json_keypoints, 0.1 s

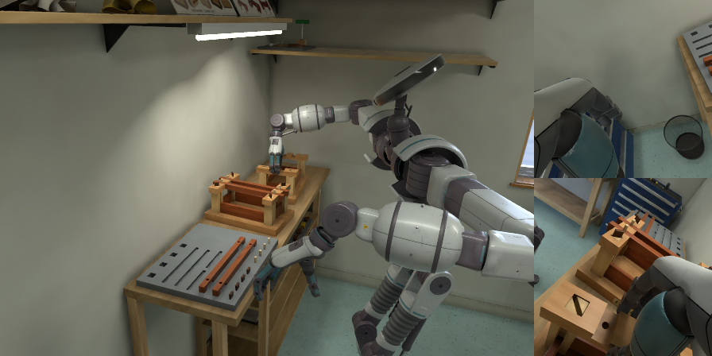R 453 -656 174, -7 2 -100, 30 95 0, 43, tips 21 26 153, 30 89 154, 6 90 154. L 479 496 265, 0 0 -100, -100 0 0, 119, tips 22 14 152, 30 -130 154, 6 -130 154. Base. Camera 563 1358 920, -2 -93 -37, -100 2 2
{"right": {"points": [461.0, -657.9, 293.9, 443.2, -685.5, 174.3, 461.9, -625.5, 174.2], "thumb": [21.3, 26.1, 153.1], "index": [29.9, 89.1, 154.4], "middle": [6.0, 89.6, 154.3]}, "left": {"points": [478.7, 496.4, 385.5, 409.1, 496.5, 265.5, 548.1, 496.5, 265.4], "thumb": [21.5, 13.6, 151.9], "index": [29.9, -129.6, 153.6], "middle": [5.8, -130.2, 154.5]}, "base": [0.0, 0.0, 0.000]}

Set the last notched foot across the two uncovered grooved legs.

{"right": {"points": [460.8, -657.9, 289.9, 445.3, -678.8, 170.3, 459.9, -632.3, 170.2], "thumb": [21.3, 30.1, 153.1], "index": [29.9, 86.0, 154.4], "middle": [6.0, 88.6, 154.3]}, "left": {"points": [478.8, 496.4, 385.6, 409.1, 496.4, 265.7, 548.1, 496.5, 265.5]}, "base": [0.1, 0.0, 0.000]}
